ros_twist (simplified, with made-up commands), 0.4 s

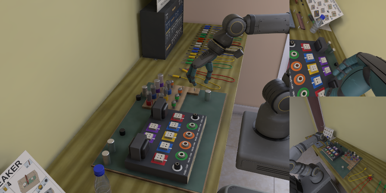R 338 126 261, 0 0 -100, 87 50 0, 29, tips 13 18 104, 18 60 105, 4 60 105. Base. Camera 194 988 781, 32 -77 -55, -94 -35 -5

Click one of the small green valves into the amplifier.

twist: {linear: {x: 0.067, y: -0.143, z: -0.026}, angular: {x: 0.00, y: 0.00, z: 0.00}}
gripper: {position: 0.029}
thumb: {thumb_x: 0.000, thumb_y: 0.000, thumb_z: 0.000}
index: {index_x: 0.000, index_y: 0.000, index_z: 0.000}
middle: {middle_x: 0.000, middle_y: 0.000, middle_z: 0.000}
cmd_vel: {linear: {x: 0.000, y: 0.000}, angular: {z: 0.000}}
